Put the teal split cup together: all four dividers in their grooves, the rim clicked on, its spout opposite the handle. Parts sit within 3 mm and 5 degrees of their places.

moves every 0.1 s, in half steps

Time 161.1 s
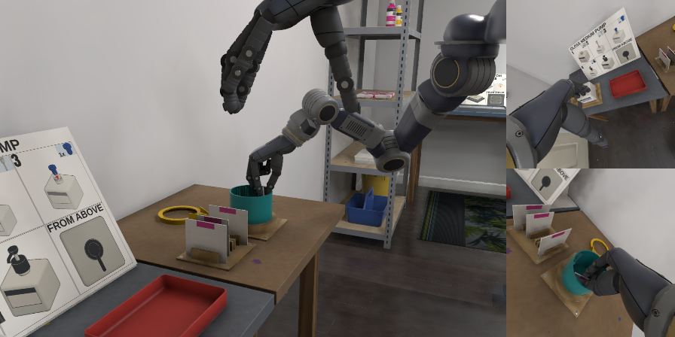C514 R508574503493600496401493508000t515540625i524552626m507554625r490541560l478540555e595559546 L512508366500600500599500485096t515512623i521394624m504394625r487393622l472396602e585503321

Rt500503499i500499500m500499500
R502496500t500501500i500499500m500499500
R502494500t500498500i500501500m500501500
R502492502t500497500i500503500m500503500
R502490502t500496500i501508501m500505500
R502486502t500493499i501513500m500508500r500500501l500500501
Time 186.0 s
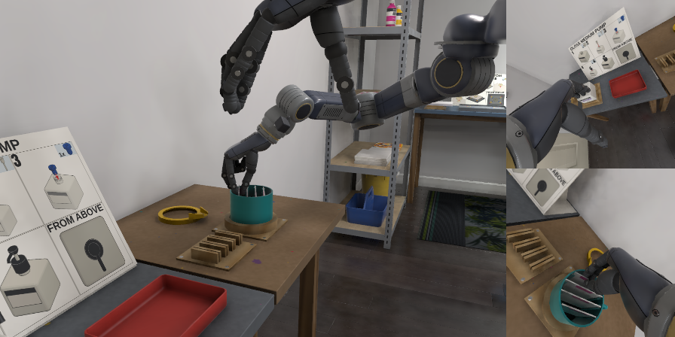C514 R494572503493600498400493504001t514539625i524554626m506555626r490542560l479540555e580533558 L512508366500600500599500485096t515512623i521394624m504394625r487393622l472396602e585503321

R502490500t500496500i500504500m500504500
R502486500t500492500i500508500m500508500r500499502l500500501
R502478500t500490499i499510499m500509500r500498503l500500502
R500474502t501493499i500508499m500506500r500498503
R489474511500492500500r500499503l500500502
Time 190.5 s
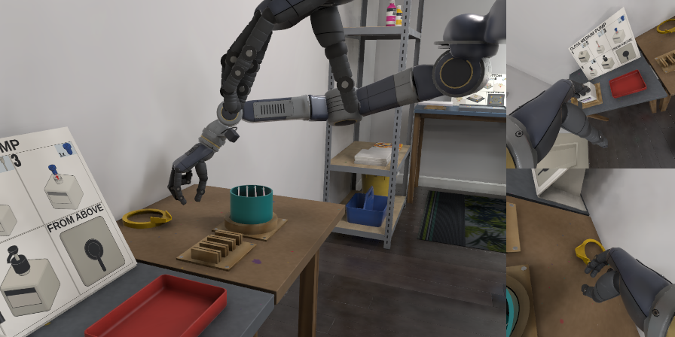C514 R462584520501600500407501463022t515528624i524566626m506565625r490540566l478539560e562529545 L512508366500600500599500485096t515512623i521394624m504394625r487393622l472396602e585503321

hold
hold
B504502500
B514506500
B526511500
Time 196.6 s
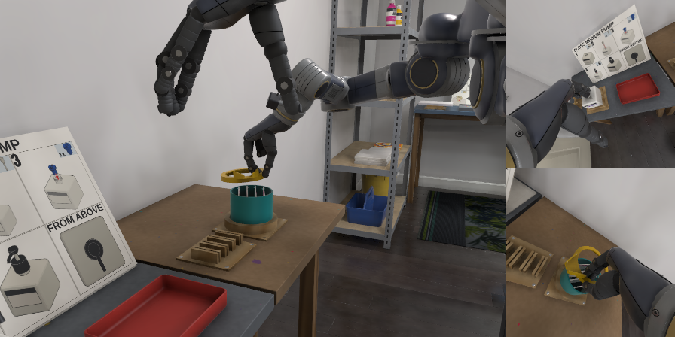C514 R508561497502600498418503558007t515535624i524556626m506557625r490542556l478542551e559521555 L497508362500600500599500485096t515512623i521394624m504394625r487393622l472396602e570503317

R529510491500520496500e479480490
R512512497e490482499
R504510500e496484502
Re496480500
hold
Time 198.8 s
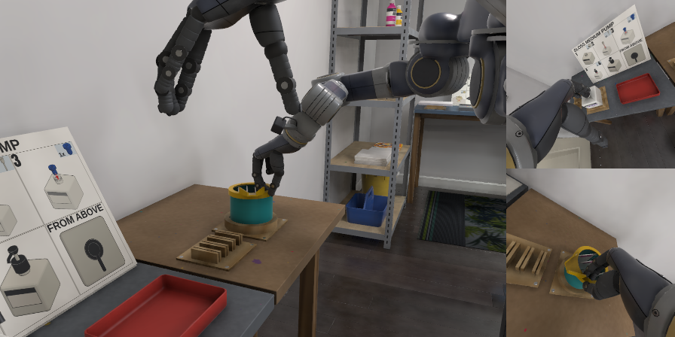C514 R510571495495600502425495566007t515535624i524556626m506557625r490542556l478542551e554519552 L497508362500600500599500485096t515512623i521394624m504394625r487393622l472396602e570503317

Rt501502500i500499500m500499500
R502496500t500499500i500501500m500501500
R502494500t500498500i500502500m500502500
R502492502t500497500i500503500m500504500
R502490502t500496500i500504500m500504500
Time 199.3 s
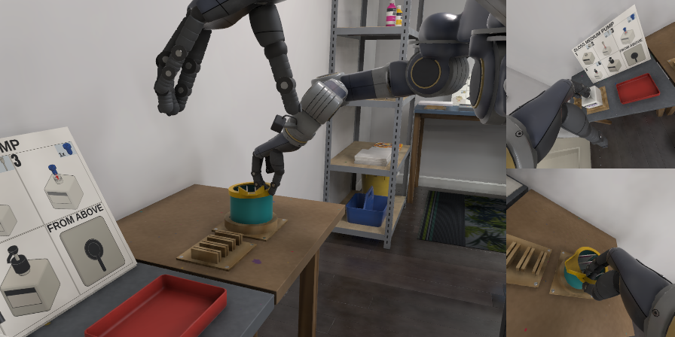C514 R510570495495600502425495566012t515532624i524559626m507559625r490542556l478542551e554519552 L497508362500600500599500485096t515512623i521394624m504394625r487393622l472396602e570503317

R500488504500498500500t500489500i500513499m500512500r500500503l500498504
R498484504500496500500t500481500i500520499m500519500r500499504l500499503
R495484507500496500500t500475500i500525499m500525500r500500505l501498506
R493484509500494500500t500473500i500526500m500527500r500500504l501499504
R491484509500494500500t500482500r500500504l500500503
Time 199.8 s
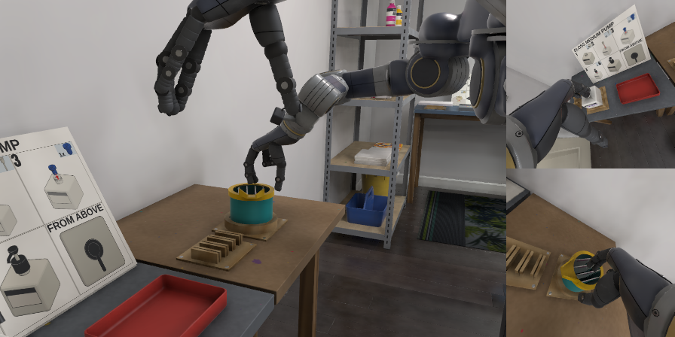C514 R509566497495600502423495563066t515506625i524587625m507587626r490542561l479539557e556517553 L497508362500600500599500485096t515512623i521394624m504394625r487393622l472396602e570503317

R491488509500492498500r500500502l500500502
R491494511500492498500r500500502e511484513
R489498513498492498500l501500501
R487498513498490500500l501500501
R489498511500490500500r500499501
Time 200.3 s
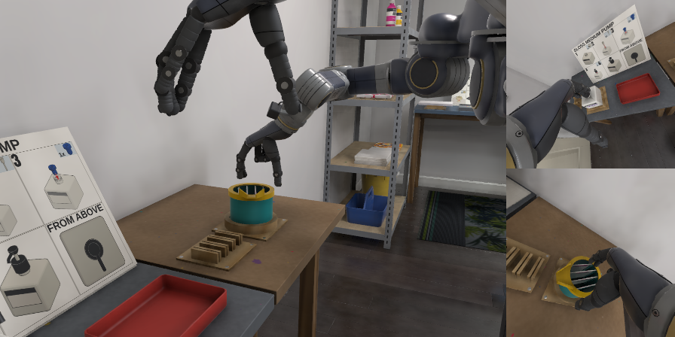C514 R505564499497600501418497557085t515497625i524596625m507597625r490542564l479539559e559514557 L497508362500600500599500485096t515512623i521394624m504394625r487393622l472396602e570503317

R489500511500492498500
R489506511500492498500
R489512509500492500500r500499501
R491514509500492500500
R495512509500494498500
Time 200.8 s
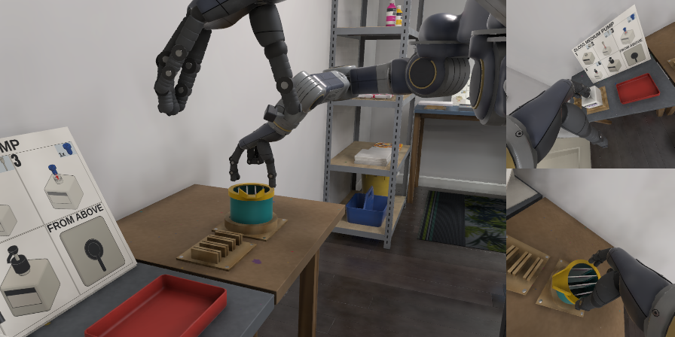C514 R502566502498600501413498550085t515497625i524596625m507597625r490540566l479539559e562514558 L497508362500600500599500485096t515512623i521394624m504394625r487393622l472396602e570503317

R497508506500496500500
R496506504500496500500
R498504504
R500502502
hold
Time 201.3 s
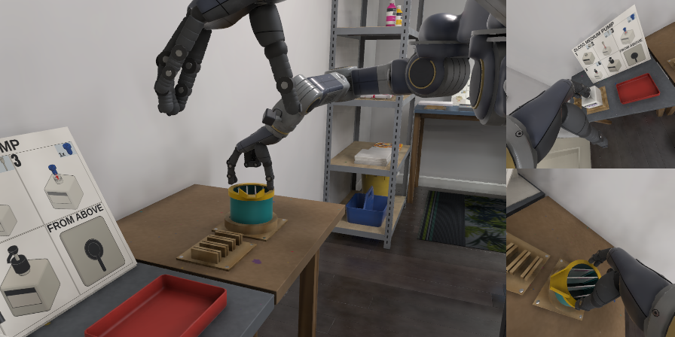C514 R501568503499600501412499548085t515497625i524596625m507597625r490540566l479539559e564515559 L497508362500600500599500485096t515512623i521394624m504394625r487393622l472396602e570503317

hold
R502506502
R502512502
R500516502
R502516500498500500500
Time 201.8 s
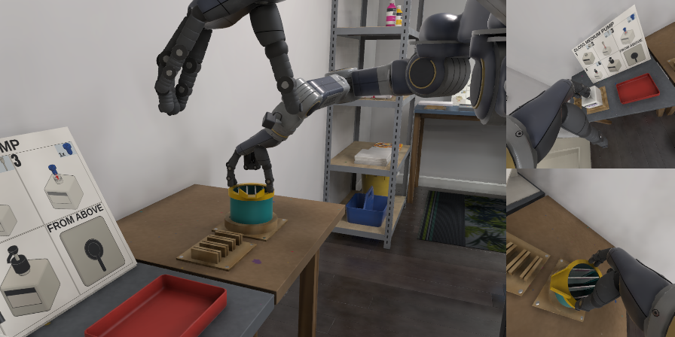C514 R501570503498600501412498548085t515496624i524596625m506596625r490540566l479539559e564516559 L497508362500600500599500485096t515512623i521394624m504394625r487393622l472396602e570503317

R504520500
R502526502t500502500e500504498
R502528502e500506498
R504528502t501503500
Rm501502502
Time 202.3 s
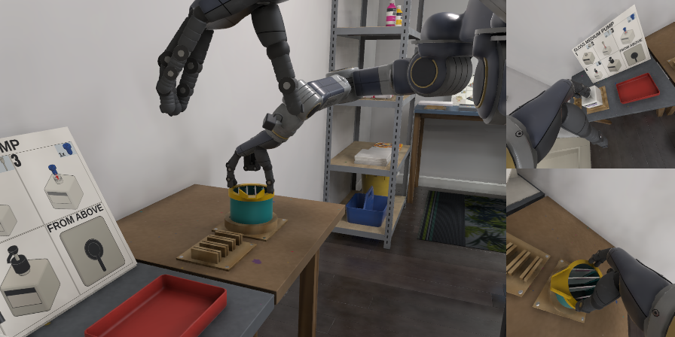C514 R500571503497600501412497548086t514495624i524596625m506596624r490540566l479539559e564516559 L497508362500600500599500485096t515512623i521394624m504394625r487393622l472396602e570503317

R504524502t502504501i500501500
R504514502t502505501m501502503
R504504502
hold
R502506500t501504501
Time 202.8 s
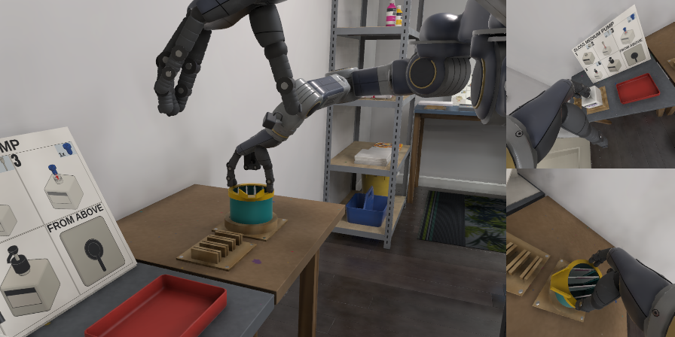C514 R501570503498600501412498548085t515497624i524597625m506596626r490540566l479539559e564516559 L497508362500600500599500485096t515512623i521394624m504394625r487393622l472396602e570503317

hold
Rm500502501
R502504502
R502486502
R502464502m501501500
R502436502t500499500m500499499e496462502
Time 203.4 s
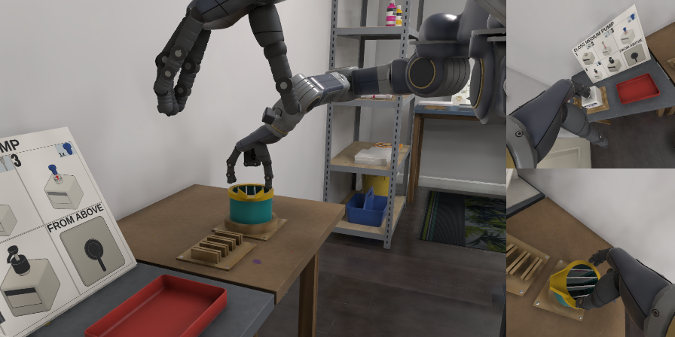C514 R501566503499600500412499548083t516500625i524597625m506598627r490540566l479539559e564514559 L497508362500600500599500485096t515512623i521394624m504394625r487393622l472396602e570503317

R502416500t499497500e492452499
R504412500m500499499e494456499
R504418500e494460499
R502436502
R500456502
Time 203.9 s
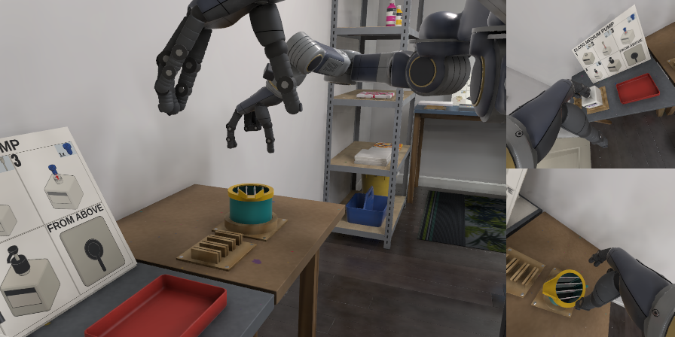C514 R501545503499600500412499548085t515497625i524597625m507597625r490540566l479539559e563503559 L497508362500600500599500485096t515512623i521394624m504394625r487393622l472396602e570503317

R500478500
hold
hold
hold
hold
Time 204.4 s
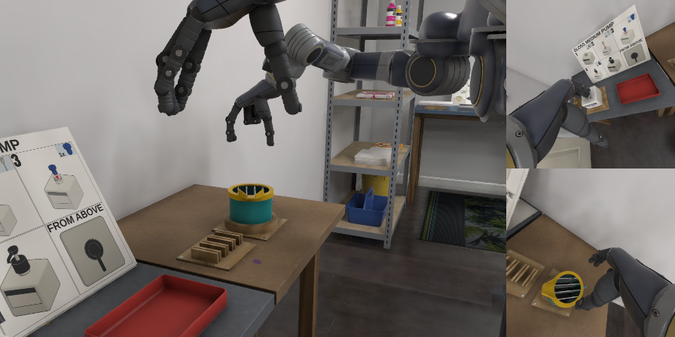C514 R501542503499600500412499548085t515497625i524597625m507597625r490540566l479539559e562502559 L497508362500600500599500485096t515512623i521394624m504394625r487393622l472396602e570503317

hold
R502500502
hold
R502500502
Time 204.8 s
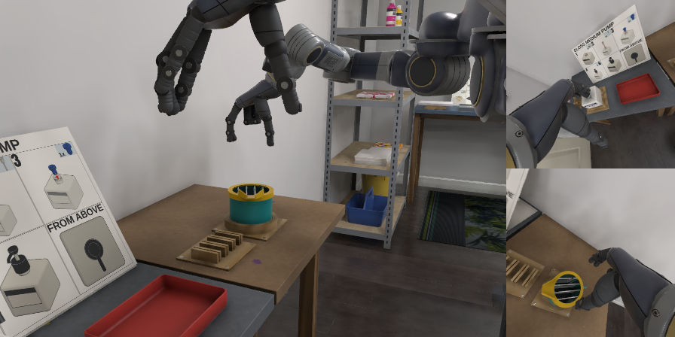C514 R501542503499600500412499548085t515497625i524597625m507597625r490540566l479539559e562502559 L497508362500600500599500485096t515512623i521394624m504394625r487393622l472396602e570503317

hold
hold
hold
hold
hold
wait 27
done
